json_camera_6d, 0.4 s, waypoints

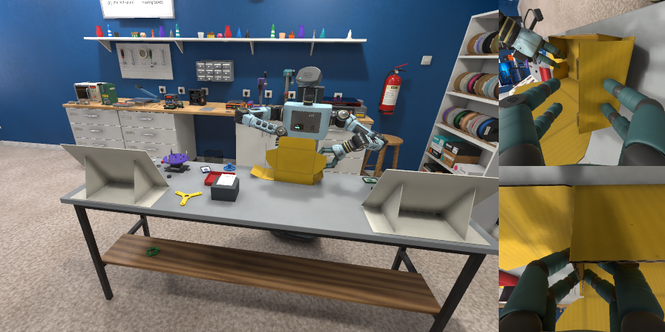R 162 17 1394, -15 98 -16, 97 11 -21, 0, tips 18 -6 130, 19 6 130, -19 7 130, -19 -5 130. L 395 -28 1310, -78 46 42, 58 79 20, 52, tips 19 34 130, 19 -34 131, -19 -34 131, -19 34 131. Base. Camera 637, 2 -91 -42
{"right": {"position": [0.162, 0.017, 1.394], "rotation": [0.192, 0.187, 0.963, 0.970, 0.112, -0.215], "gripper": 0.000, "thumb": [0.018, -0.006, 0.130], "index": [0.019, 0.006, 0.130], "middle": [-0.019, 0.007, 0.130], "ring": [-0.019, -0.005, 0.130]}, "left": {"position": [0.395, -0.028, 1.310], "rotation": [0.240, -0.404, 0.883, 0.576, 0.791, 0.205], "gripper": 0.052, "thumb": [0.019, 0.034, 0.130], "index": [0.019, -0.034, 0.131], "middle": [-0.019, -0.034, 0.131], "ring": [-0.019, 0.034, 0.131]}, "base": [0.000, 0.000, 0.000]}

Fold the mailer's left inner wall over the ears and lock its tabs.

{"right": {"position": [0.160, 0.025, 1.395], "rotation": [0.196, 0.168, 0.966, 0.969, 0.115, -0.217], "gripper": 0.000, "thumb": [0.018, 0.012, 0.119], "index": [0.019, -0.024, 0.110], "middle": [-0.019, -0.024, 0.109], "ring": [-0.019, 0.026, 0.109]}, "left": {"position": [0.392, -0.027, 1.310], "rotation": [0.241, -0.405, 0.882, 0.570, 0.794, 0.209], "gripper": 0.052, "thumb": [0.019, 0.033, 0.131], "index": [0.019, -0.034, 0.131], "middle": [-0.019, -0.035, 0.131], "ring": [-0.019, 0.034, 0.131]}, "base": [0.000, 0.000, 0.000]}
